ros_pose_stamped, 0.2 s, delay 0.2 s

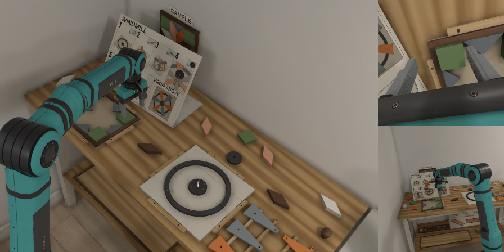R 641 384 75, 0 0 -100, -99 -17 0, 78. Camera 74 -638 1176, 45 54 -71, 81 -59 7
pose: {position: {x: 0.6408, y: 0.3841, z: 0.0746}, orientation: {x: -0.766, y: 0.643, z: 0.001, w: 0.001}}
gripper: {position: 0.0782}

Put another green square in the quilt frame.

pose: {position: {x: 0.7026, y: 0.2669, z: 0.0964}, orientation: {x: -0.747, y: 0.664, z: -0.001, w: 0.001}}
